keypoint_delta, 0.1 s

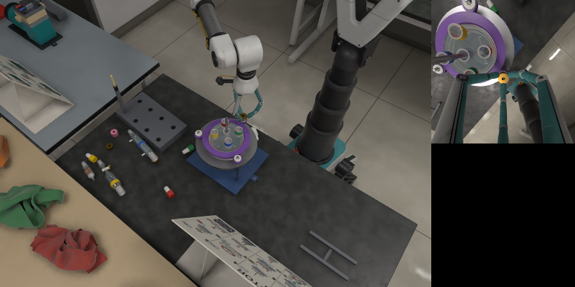R 75 949 771, 0 100 0, 53 0 85, 22, tips 0 -16 199, 15 10 199, -16 10 199. Base. Camera 1130, -2 82 57, 100 2 0

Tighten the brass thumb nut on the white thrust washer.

R500500499497500528504500475t500514496i481491493m518489493 B500500500
